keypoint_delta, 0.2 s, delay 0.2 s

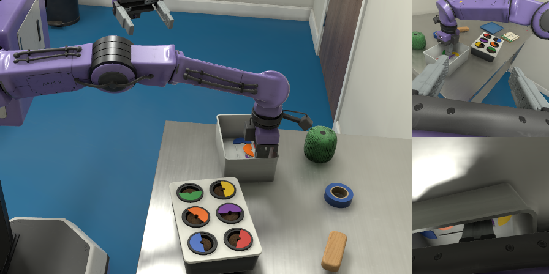R 174 850 1016, 0 100 0, 6 0 -100, 0. L -102 612 1232, 47 25 -84, -86 -5 -50, 94. Camera 869, 3 61 79, 100 -5 0

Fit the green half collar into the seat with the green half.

R497503505500500500500500500 L501500500
